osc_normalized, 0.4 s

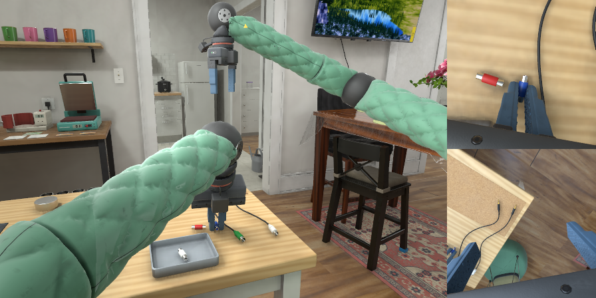R 816 -394 1147, 0 0 -100, 0 -100 0, 110. L 672 -78 864, 18 -25 -95, -80 -59 0, 10. Camera 386 431 1186, 45 -86 -25, -89 -46 -1

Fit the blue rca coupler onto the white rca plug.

[-0.042, 0.050, -0.046, 0.003, 0.018, -0.028, -0.27, 0.004, -0.004, 0.060, -0.011, 0.015, 0.000, 1.00]
